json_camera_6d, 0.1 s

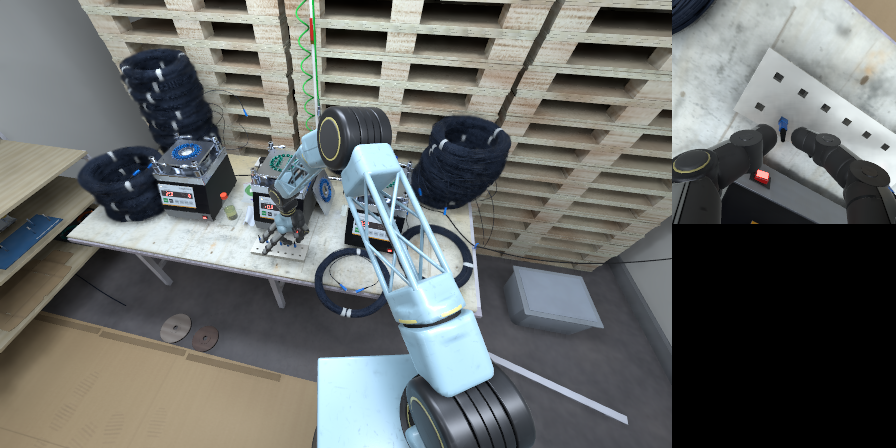R -179 68 1148, 0 65 76, -94 25 -21, 12, tips 0 -19 176, 30 124 157, 0 17 178, -30 125 157. Base. Head -2 50. Camera 989, 0 -65 -76
{"arm": {"position": [-0.179, 0.068, 1.148], "rotation": [0.331, 0.714, -0.617, -0.944, 0.253, -0.213], "gripper": 0.012, "thumb": [0.000, -0.019, 0.176], "index": [0.030, 0.124, 0.157], "middle": [0.000, 0.017, 0.178], "ring": [-0.030, 0.125, 0.157]}, "base": [0.000, 0.000, 0.000], "head": [-0.036, 0.865]}

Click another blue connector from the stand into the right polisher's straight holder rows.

{"arm": {"position": [-0.179, 0.071, 1.152], "rotation": [0.331, 0.715, -0.616, -0.944, 0.253, -0.213], "gripper": 0.013, "thumb": [0.000, -0.019, 0.176], "index": [0.030, 0.124, 0.157], "middle": [0.000, 0.017, 0.178], "ring": [-0.030, 0.125, 0.157]}, "base": [0.000, 0.000, 0.000], "head": [-0.036, 0.865]}
